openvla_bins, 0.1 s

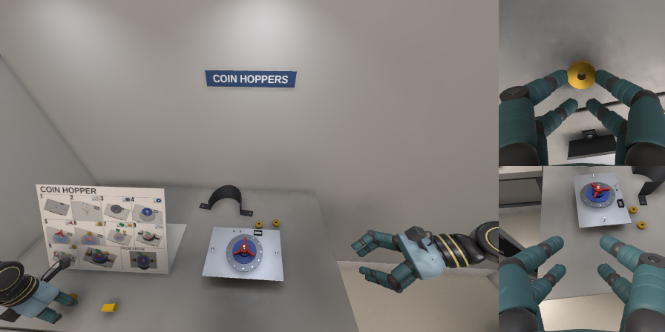R 274 227 414, -77 41 48, 15 -62 77, 38, tips 19 -27 131, 19 27 131, -19 27 131, -19 -27 131. L -544 409 503, 0 78 63, 95 20 -24, 25, tips 19 20 131, 19 -21 131, -19 -12 129, -19 13 129. Base. Camera 664, 0 -78 -63

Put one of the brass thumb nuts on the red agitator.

128 128 128 128 128 128 86 128 128 128 128 128 128 128 128 128 128 128 128 144 123 129 128 128 128 22 128 127 128 128 128 128 128 129 128 128 128 128 128 128 128
